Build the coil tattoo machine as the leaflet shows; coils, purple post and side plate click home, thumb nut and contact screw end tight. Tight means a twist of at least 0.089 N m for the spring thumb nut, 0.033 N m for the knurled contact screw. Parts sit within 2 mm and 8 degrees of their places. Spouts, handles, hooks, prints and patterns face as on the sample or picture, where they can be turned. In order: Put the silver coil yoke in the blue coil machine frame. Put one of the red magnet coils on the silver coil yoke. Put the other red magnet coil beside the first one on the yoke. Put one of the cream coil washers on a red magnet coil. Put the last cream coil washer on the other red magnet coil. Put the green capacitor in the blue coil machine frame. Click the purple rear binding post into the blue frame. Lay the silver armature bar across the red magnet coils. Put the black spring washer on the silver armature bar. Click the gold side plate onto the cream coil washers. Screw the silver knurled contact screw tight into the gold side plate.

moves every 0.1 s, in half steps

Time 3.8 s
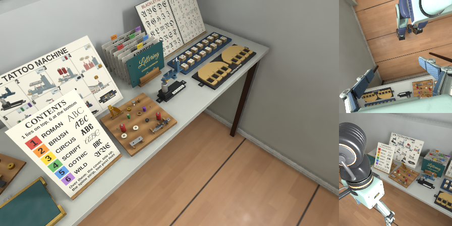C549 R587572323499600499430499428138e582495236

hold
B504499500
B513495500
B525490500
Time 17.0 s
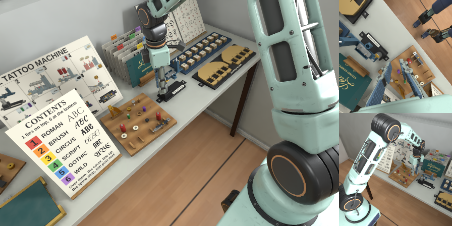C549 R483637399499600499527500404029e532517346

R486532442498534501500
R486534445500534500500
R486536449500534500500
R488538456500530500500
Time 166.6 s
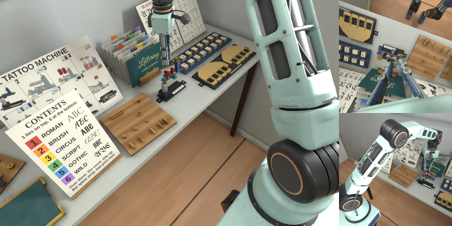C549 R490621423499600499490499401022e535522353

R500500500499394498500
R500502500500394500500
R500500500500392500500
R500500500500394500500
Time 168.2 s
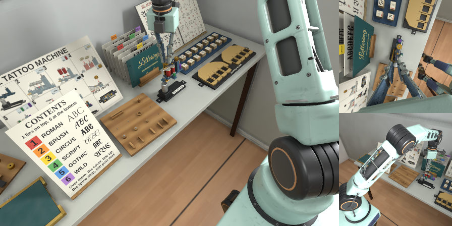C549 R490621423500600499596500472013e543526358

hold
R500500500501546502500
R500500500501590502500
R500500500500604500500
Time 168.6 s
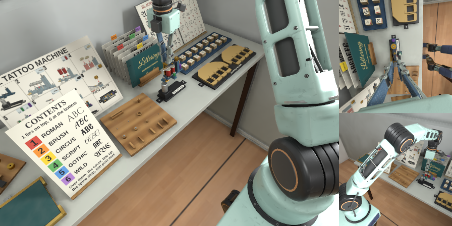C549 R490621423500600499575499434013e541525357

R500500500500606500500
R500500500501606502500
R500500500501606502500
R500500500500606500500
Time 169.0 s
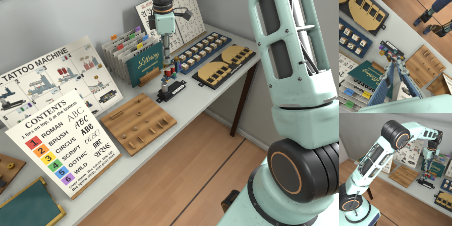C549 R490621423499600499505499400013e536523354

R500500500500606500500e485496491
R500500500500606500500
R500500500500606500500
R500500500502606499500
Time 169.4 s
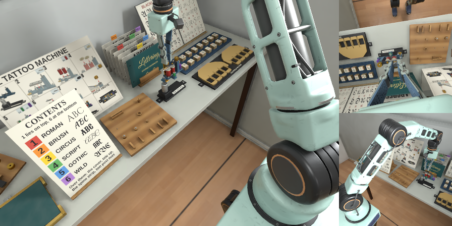C549 R490621423499600499431499427013e532522352

R500500500502606499500
R500500500500606500500
R500500500500608500500
R500500500502608499500
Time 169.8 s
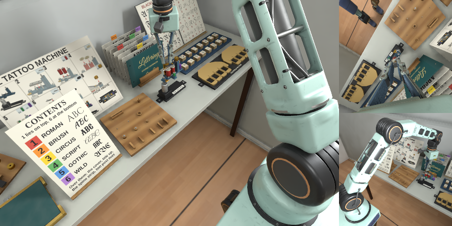C549 R490621423499600499400499499013e527522349

R500500500502606499500
R500500500500606500500
R500500500500606500500
R500500500502606499500
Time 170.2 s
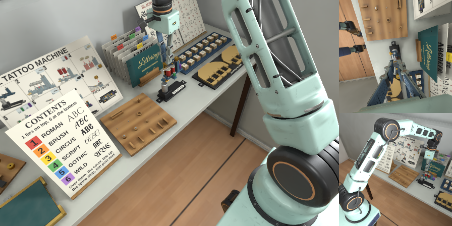C549 R490621423500600499430500572013e522522347

R500500500502606499500
R500500500500606500500
R500500500500606500500
R500500500500608500500
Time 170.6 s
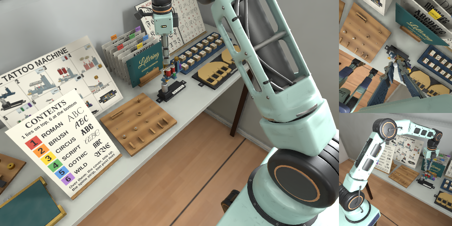C549 R489621423500600499503501600013e517524345

R500500500500606500500
R500500500500606500500
R500500500502608499500
R500500500500606500500
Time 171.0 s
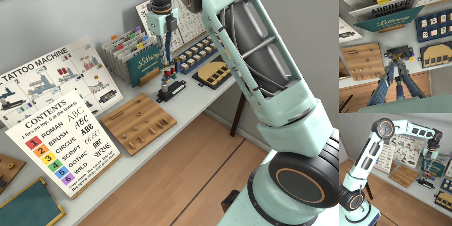C549 R489621423500600499575501566013e511526343

R500500500500598500500
R500500500500562500500
R500500500500522500510
R500500500500502500509
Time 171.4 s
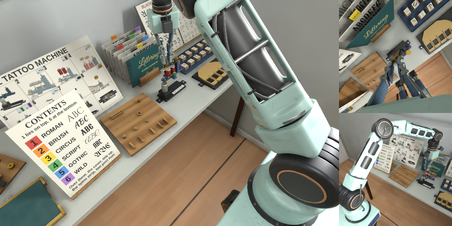C549 R490621424500600499594501534016e509527342

hold
hold
hold
hold
R500500500500456500500
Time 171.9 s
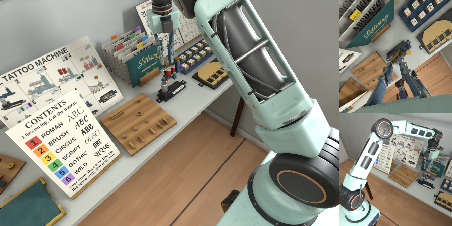C549 R489621424500600499592500539022e509527342

R500500500500410500500
R502500499500394500500
R502500499500394500500
R500500500500394500500
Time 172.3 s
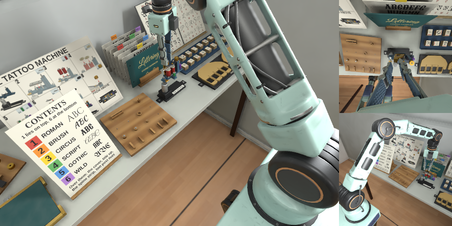C549 R490621423500600499537501593022e513525343

R500498500500394500500
R500500500500394500500
R500500500500394500500
R500500500500394500500
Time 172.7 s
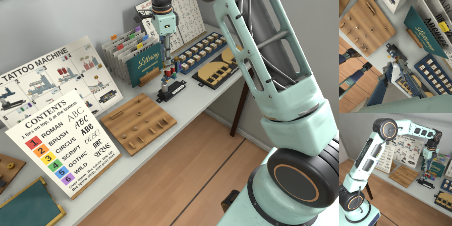C549 R489621423500600500460500591022e518523345

R500500500500394500500e529492512
R500500500500394500500
R501500502500392500500
R500500500500394500500
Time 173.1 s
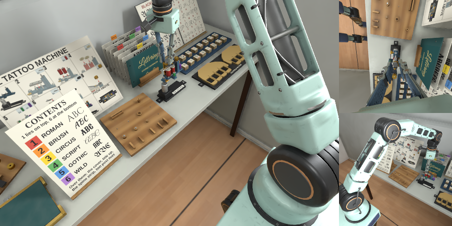C549 R490621423500600500406500534022e524522347

R500500500500394500500
R500500500500394500500
R500500500499394498500
R500500500499394498500
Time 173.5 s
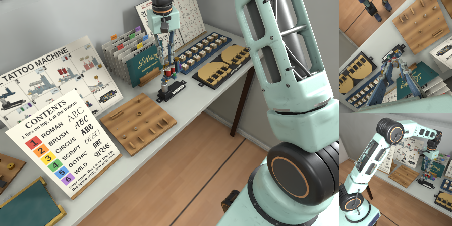C549 R489621423500600499410499456022e529522350

R500500500500394500500
R503500501500394500500
R500500500500394500500
R500500500500394500500
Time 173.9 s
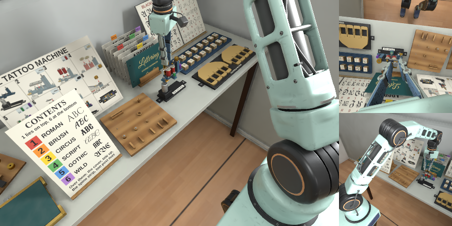C549 R490621423499600499469499405022e533522352

R500500500500394500500
R500500500500394500500
R500500500500394500500
R500500500499394498500
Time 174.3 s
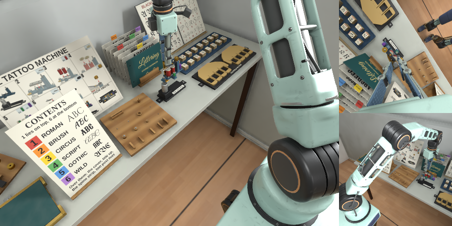C549 R490621423499600499547499412022e538523355

R500500500499394498500
R498502501500394500500e525512517
R500502500500400500500
R502500499500438500500
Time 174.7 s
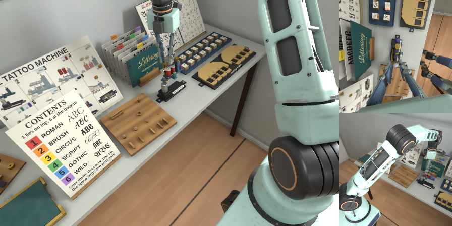C549 R490621423500600499594500467022e543526358

R499500498500478500500
hold
R500500500500502500478
hold
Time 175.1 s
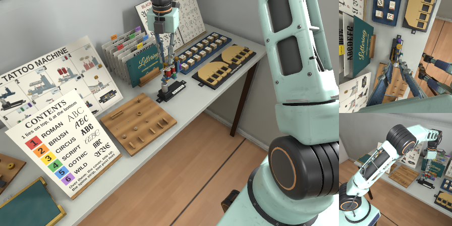C549 R490621423500600499595500470022e543526358

hold
hold
hold
hold
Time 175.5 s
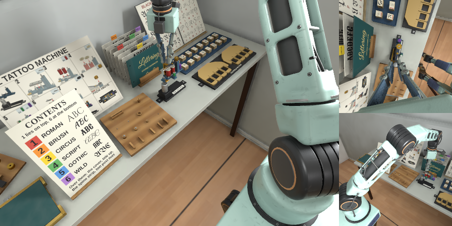C549 R490621423500600499595500470013e543526358

hold
hold
R500500500500542500500
R500500500500586500500
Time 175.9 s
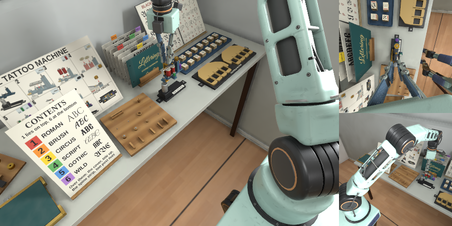C549 R490621423500600499587500450013e542525358

R500500500500600500500
R500500500501604502500
R500500500501604502500
R500500500500604500500
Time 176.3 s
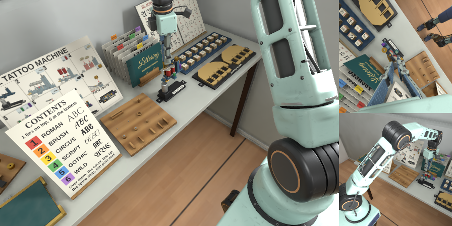C549 R490621423499600499535499406013e538523355

R500500500500602500500
R500500500500604500500
R500500500500604500500
R500500500500604500500
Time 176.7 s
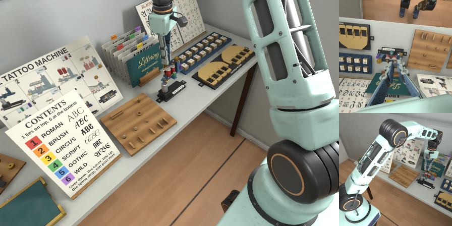C549 R490621423499600499450498413013e533522352

R500500500502602499500
R500500500502604499500
R500500500500604500500
R500500500500604500500
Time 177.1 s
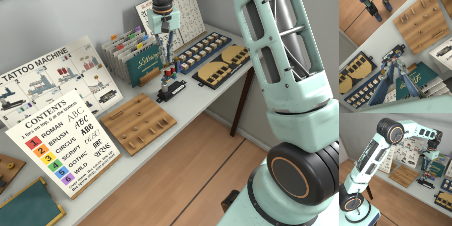C549 R490621423499600499404499474013e528522350

R499500498502604499500
R499500498502604499500
R499500498500604500500
R499500498500604500500
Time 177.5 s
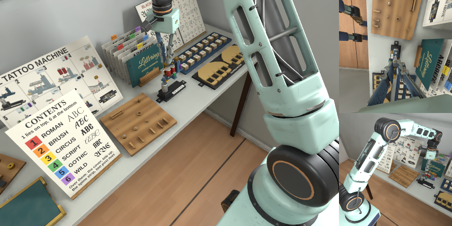C549 R490621423500600500413500550013e523522347

R499500498500604500500
R499500498500604500500
R499500498500604500500e484504494
R500500500500602500500
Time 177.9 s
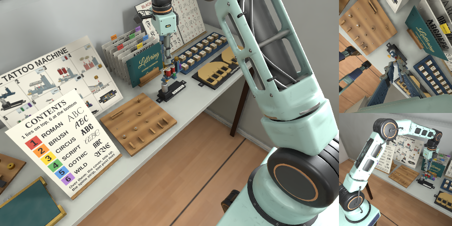C549 R490621423500600499474501596013e519523345

R500500500501602502500
R500500500500604500500
R500500500500604500500
R500500500502604499500
